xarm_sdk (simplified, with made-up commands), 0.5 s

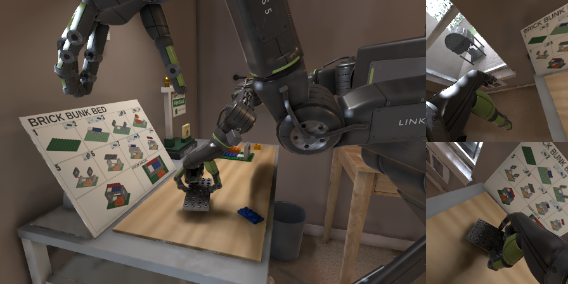R 495 -121 54, 0 1 -100, 99 -13 0, 35, tips 15 12 112, 15 81 113, 7 43 68, -10 41 61, -22 40 55. L 582 135 337, 0 0 -100, -100 0 0, 96, tips 15 12 123, 21 -106 124, 4 -106 125, -13 -107 122, -28 -104 102. Base. Camera 510 443 348, -9 -96 -27, -100 9 0
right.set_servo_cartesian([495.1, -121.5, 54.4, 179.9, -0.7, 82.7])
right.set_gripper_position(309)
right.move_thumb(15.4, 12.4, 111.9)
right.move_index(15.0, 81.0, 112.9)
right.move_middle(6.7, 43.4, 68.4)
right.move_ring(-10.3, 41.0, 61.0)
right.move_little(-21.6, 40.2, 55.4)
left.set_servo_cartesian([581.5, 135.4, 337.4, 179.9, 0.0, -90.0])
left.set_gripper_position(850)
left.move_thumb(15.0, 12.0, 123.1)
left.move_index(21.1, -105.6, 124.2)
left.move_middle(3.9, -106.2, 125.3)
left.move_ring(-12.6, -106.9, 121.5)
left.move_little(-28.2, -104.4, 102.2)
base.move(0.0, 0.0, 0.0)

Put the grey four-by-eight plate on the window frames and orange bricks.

right.set_servo_cartesian([436.6, -252.6, 73.3, 179.3, -0.9, 108.2])
right.set_gripper_position(182)
right.move_thumb(15.4, 23.3, 110.5)
right.move_index(16.2, 70.1, 110.8)
right.move_middle(6.6, 44.5, 64.0)
right.move_ring(-10.2, 43.0, 57.5)
right.move_little(-20.9, 41.3, 51.7)
left.set_servo_cartesian([581.9, 134.6, 337.1, 179.8, 0.0, -90.0])
base.move(-0.1, -0.1, 0.0)
